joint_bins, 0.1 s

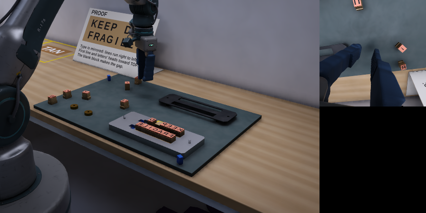R joints -11 38 82 0 61 34, 640 124 89, -2 -1 -100, 39 92 -1, 28. Torso joints 125. Base. Camera -260 -699 523, 70 58 -41, 64 -77 1

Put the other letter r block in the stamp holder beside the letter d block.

124 140 105 128 139 171 79 128 128 128 128
